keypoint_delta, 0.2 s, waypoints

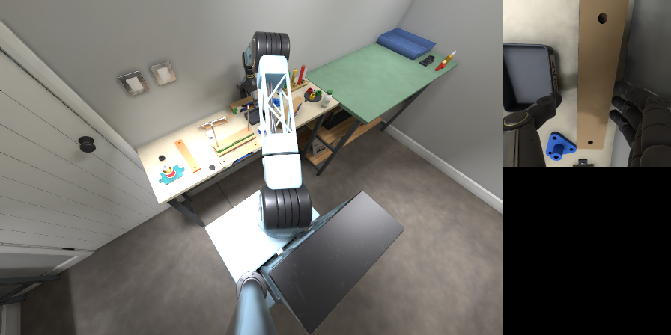R -12 804 1015, -1 100 2, -52 -2 86, 91, tips 0 -58 176, 30 56 178, 0 56 178, -30 56 178. Base. Camera 865, 0 87 49, 100 0 0

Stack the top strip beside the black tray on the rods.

R500506500490500516510501484t500511500i500489500m500489500r500489500 B500500500
